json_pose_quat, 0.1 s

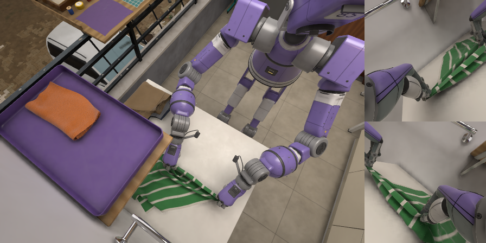R 659 -154 854, 26 8 -96, 94 23 27, 0, tips 13 39 125, 20 52 126, 4 51 126, -12 47 122. L 658 90 854, 26 -8 -96, -94 20 -27, 0, tips 14 -45 125, 22 -49 125, 2 -49 127, -13 -47 122. Base. Camera 762 -18 1739, -33 -24 -92, -56 83 -1
{"right": {"position": [0.659, -0.154, 0.854], "rotation": [0.078, 0.612, 0.779, 0.112], "gripper": 0.000, "thumb": [0.013, 0.039, 0.125], "index": [0.020, 0.052, 0.126], "middle": [0.004, 0.051, 0.126], "ring": [-0.012, 0.047, 0.122]}, "left": {"position": [0.658, 0.090, 0.854], "rotation": [0.076, -0.622, 0.771, -0.113], "gripper": 0.000, "thumb": [0.014, -0.045, 0.125], "index": [0.022, -0.049, 0.125], "middle": [0.002, -0.049, 0.127], "ring": [-0.013, -0.047, 0.122]}, "base": [0.000, 0.000, 0.000]}

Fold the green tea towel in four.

{"right": {"position": [0.650, -0.152, 0.859], "thumb": [0.017, 0.061, 0.118], "index": [0.019, 0.039, 0.121], "middle": [0.004, 0.045, 0.123]}, "left": {"position": [0.649, 0.091, 0.859], "thumb": [0.017, -0.066, 0.116], "index": [0.020, -0.036, 0.120], "middle": [0.004, -0.041, 0.122], "ring": [-0.013, -0.048, 0.122]}}
